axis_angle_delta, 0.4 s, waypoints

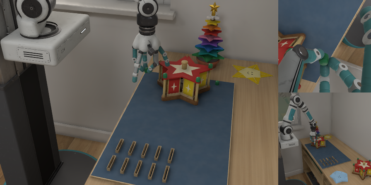R 431 103 930, 0 -1 -100, -86 52 0, 13, tips 0 -15 146, 90 -29 145, 8 11 146, -9 12 146, -89 -29 145. Base. Camera 691 -1012 1561, -21 81 -54, 97 25 0

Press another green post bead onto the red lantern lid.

position: 1.6 10.1 -0.3; rotation: 0.06 -0.01 1.00 8.4; gripper: 0.0; thumb: 0.0 0.8 -0.4; index: 0.0 0.0 0.0; middle: -0.4 -0.6 -0.4; ring: 0.3 -0.5 -0.3; little: 0.0 0.0 0.0
base: 0.0 0.0 0.0
